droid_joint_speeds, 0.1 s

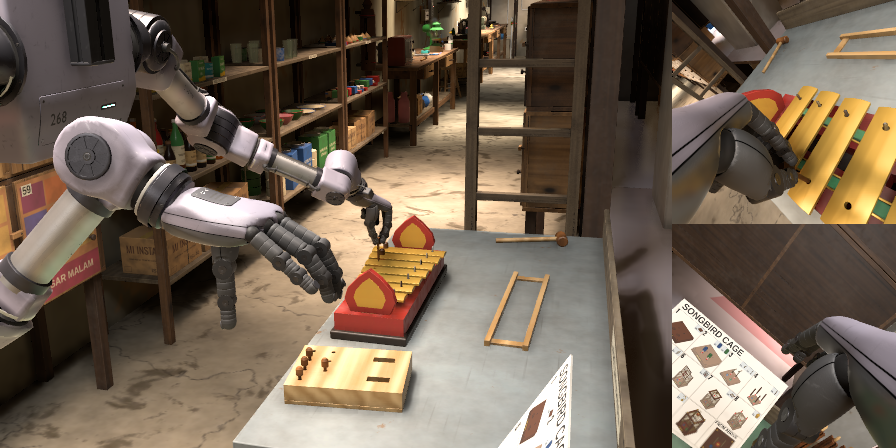R joints 11 27 132 23 -80 11, 522 -326 439, 36 1 -93, 92 14 36, 96, tips 15 -12 123, 26 105 124, 5 106 125, -16 106 122, -40 102 103. L joints -11 54 60 27 -35 59, 318 784 142, 2 1 -100, -48 -87 -2, 4, tips 14 -37 124, 21 -54 125, 5 -58 125, -12 -43 56, -28 -40 51. Torso joints 638. Base. Camera 805 -980 728, -31 91 -29, 95 31 -3

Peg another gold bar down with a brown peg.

[0.00, 0.01, 0.00, 0.00, 0.00, 0.00, 0.00, 0.000, 0.000, 0.000, 0.000, 0.000, 0.000, 0.000, 0.000, 0.000, 0.000, 0.000, 0.000, 0.000, 0.000, 0.000, 0.02, -0.03, -0.03, -0.02, 0.01, -0.01, 1.00, 0.000, 0.000, 0.000, 0.000, 0.000, 0.000, 0.000, 0.000, 0.000, 0.000, 0.000, 0.000, 0.000, 0.000, 0.000, 0.000, 0.000, 0.000, 0.00]
